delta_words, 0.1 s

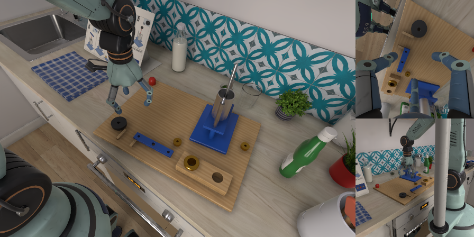R -125 416 414, 1 100 0, 57 0 82, 82, tips 0 -49 147, 42 24 147, -42 24 147. Base. Camera 590, 4 77 64, 100 -5 0

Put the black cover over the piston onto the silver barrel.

R left 42 down 30 away 12 ccw 3 tipleft 1 open 1t500500500i501500500m500500500 B500500500
